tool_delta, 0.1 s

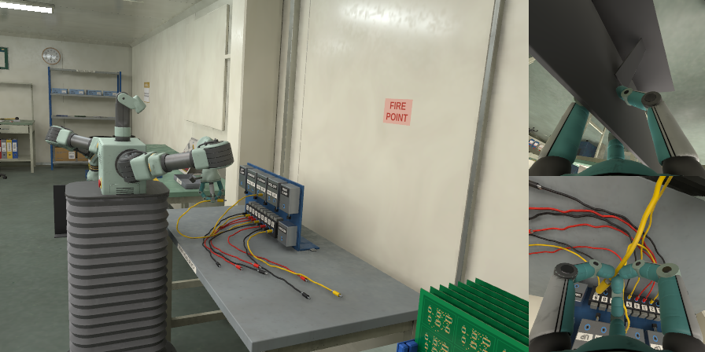R -197 458 1834, 12 99 1, -17 1 99, 6, tips 0 -12 133, 10 6 132, -7 5 133. L -938 599 2451, -12 97 23, 41 25 -87, 0, tips 0 7 146, 5 -6 146, -4 -6 145. Base. Camera 650, 1 18 98, 100 -6 0

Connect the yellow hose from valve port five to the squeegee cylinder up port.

R506562482496500478494t500504498i497498498m505496496 L500500496500500500558t500463468i460526451m538526454
